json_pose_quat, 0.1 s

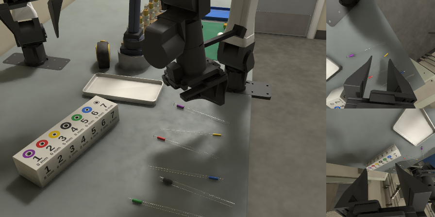R 249 -133 184, 31 34 -89, -69 72 3, 75. L 240 261 85, -4 18 -98, 75 65 9, 44. Camera 823 287 491, -77 -19 -61, -23 97 0
{"right": {"position": [0.249, -0.133, 0.184], "rotation": [0.215, -0.356, 0.903, 0.104], "gripper": 0.075}, "left": {"position": [0.240, 0.261, 0.085], "rotation": [0.054, -0.411, -0.907, -0.076], "gripper": 0.044}}

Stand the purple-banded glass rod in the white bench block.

{"right": {"position": [0.242, -0.156, 0.190], "rotation": [0.253, -0.399, 0.874, 0.112]}, "left": {"position": [0.232, 0.256, 0.078], "rotation": [0.068, -0.510, -0.852, -0.094], "gripper": 0.039}}
